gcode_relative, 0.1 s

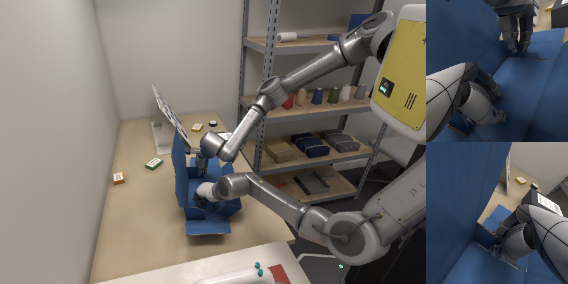R 677 -213 44, 13 8 -99, 21 -98 -5, 0, tips 17 42 134, 25 57 135, 6 54 134, -11 50 130. L 616 -52 21, -2 -21 -98, -88 47 -9, 28, tips 15 -28 135, 25 -72 136, 7 -73 136, -11 -72 131. Base. Camera 543 615 700, 8 -86 -51, -100 -8 0

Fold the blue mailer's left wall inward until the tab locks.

T1 G91 G1 X6.0 Y0.5 Z-0.1 A0.7 B0.1 C0.8 S0.0
T1 M100 (thumb) -0.9 -0.7 0.6
T2 G91 G1 X1.9 Y-0.7 Z-0.1 A0.0 B0.0 C0.0 S29.5
